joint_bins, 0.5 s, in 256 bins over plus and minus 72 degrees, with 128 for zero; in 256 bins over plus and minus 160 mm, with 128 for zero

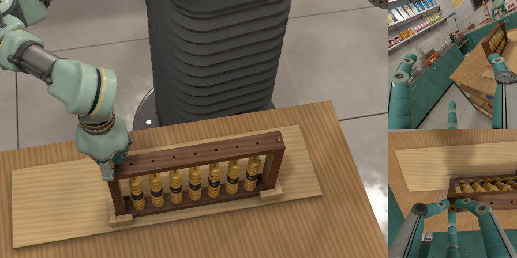R joints 99 59 -87 92 -129 125 121, 498 -388 1057, 0 0 -100, 66 75 0, 14, tips 0 -14 146, 13 7 146, -14 8 146. L joints 15 35 35 118 -110 95 -150, 463 326 1140, 67 -74 -7, -74 -67 -4, 142, tips 0 82 147, 71 -41 147, -71 -41 147. Torso joints 384. Camera 1042 -401 2013, -50 17 -85, 31 95 0

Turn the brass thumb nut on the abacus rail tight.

128 128 128 128 128 128 128 33 128 121 131 138 131 131 119 133 132 128 128 128 128 128 128 128 255 128 128 128 128 128 128 128 128 128 128
